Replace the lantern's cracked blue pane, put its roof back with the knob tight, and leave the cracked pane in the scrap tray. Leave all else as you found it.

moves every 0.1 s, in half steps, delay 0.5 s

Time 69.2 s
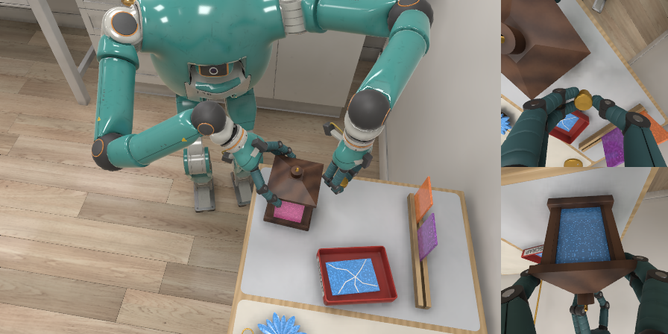C555 R521699376570570483525499597110t500434645i512559647m488563647e419699395 L551690371500600500584500555017t500518644i512484646m488484646e587633436

R500500500 L479518503
L494514501
L500508500
hold
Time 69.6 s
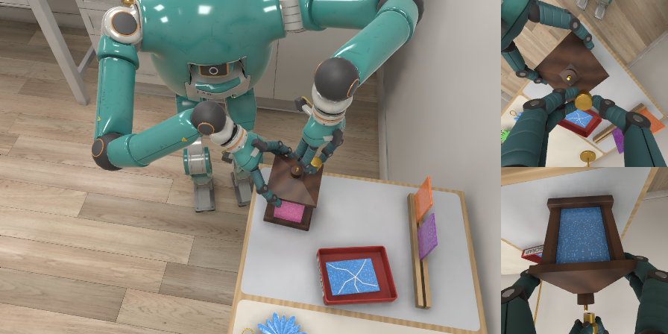C555 R521699376570570483525499597110t500434645i512559647m488563647e419699395 L533677374501600500586499550017t500518644i512484646m488484646e578627432

hold
hold
hold
L502504499
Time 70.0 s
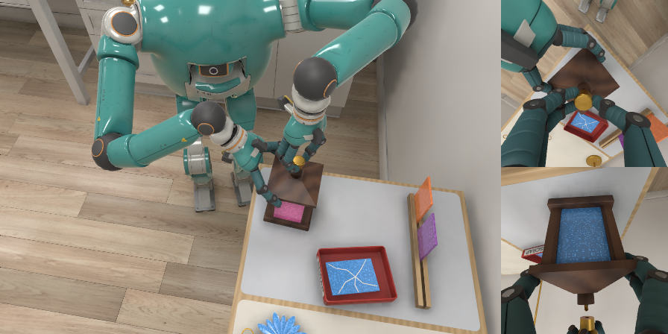C555 R521699376570570483525499597110t500434645i512559647m488563647e419699395 L528679375500600500586500550017t500518644i512484646m488484646e577627431

L502506499
L500508500
L500508500
L500508500
L500508500
hold
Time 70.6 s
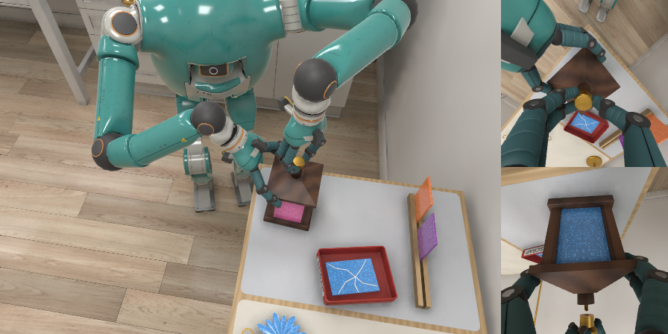C555 R521699376570570483525499597110t500434645i512559647m488563647e419699395 L528680375500600500586500550017t500518644i512484646m488484646e577628431

hold
L500500500500524500500t500476489i500521491m500520492
L500500500499550498500t500480491i500518492m500517493
L501500497499580498500t500482493i500515494m500514495
